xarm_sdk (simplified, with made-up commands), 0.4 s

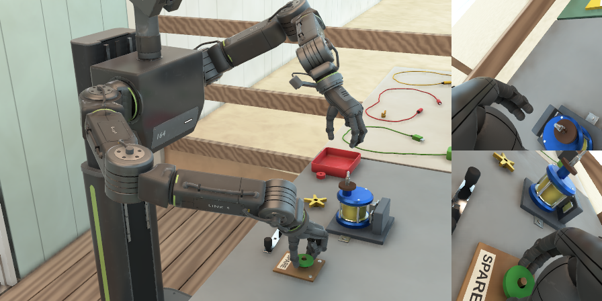R 603 -186 27, 0 0 -100, 24 97 0, 34, tips 12 15 105, 20 62 106, 6 62 105, -8 34 55, -18 32 50. L 587 32 216, -1 -1 -100, -98 20 1, 48, tips 13 -9 105, 20 -69 105, 5 -69 105, -8 -34 55, -18 -33 50. Base. Camera 1043 -1106 720, -52 76 -40, 83 55 -3
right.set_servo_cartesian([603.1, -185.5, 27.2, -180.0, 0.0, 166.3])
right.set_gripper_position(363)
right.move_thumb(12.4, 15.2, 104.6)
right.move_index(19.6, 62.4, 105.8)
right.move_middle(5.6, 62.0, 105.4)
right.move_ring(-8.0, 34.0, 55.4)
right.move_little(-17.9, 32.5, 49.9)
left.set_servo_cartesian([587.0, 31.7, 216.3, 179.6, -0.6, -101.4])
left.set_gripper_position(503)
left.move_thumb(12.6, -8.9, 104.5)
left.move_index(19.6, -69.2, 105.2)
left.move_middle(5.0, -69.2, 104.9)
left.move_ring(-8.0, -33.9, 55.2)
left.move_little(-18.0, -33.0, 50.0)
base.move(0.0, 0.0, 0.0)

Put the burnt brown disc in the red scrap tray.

right.set_servo_cartesian([603.5, -185.4, 43.9, -180.0, -0.1, 166.3])
right.set_gripper_position(188)
right.move_thumb(13.4, 28.0, 102.4)
right.move_index(19.6, 57.1, 104.7)
right.move_middle(5.6, 57.5, 104.0)
right.move_ring(-8.0, 34.0, 53.4)
right.move_little(-17.4, 33.0, 47.9)
left.set_servo_cartesian([611.6, 16.4, 130.0, 179.9, -0.1, -105.7])
left.move_thumb(12.7, -8.6, 104.6)
left.move_index(19.6, -69.3, 105.2)
left.move_middle(5.0, -69.4, 104.9)
left.move_ring(-8.0, -33.2, 54.6)
left.move_little(-17.9, -33.0, 50.0)
base.move(-0.1, -0.1, 0.0)
